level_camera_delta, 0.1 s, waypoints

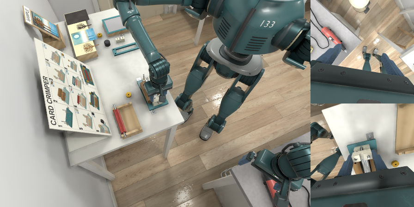R 19 759 422, 0 100 0, -92 0 -38, 50. L 335 630 74, 0 100 0, -79 0 61, 110. Base. Camera 832, 1 89 46, 100 -1 0

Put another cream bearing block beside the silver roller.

R500507500500499500490 L500499500500500500500 B500500500
